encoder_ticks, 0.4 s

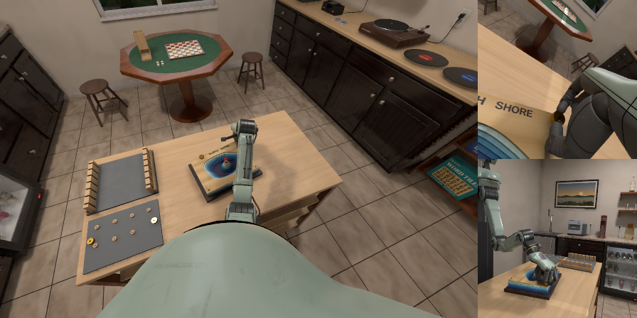R joints 12 27 84 9 -73 -15, 753 -98 63, 5 -2 -100, 100 4 5, 8, tips 22 37 128, 24 74 131, 8 53 76, -14 51 68. Torso joints 624. Base. Camera 103 -11 796, 59 -9 -81, -15 -99 0
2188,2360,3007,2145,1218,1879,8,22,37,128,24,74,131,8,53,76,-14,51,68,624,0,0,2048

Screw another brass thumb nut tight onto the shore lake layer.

2126,2342,3035,1923,1202,2289,0,23,43,126,26,67,127,8,53,77,-14,51,68,625,0,0,2048
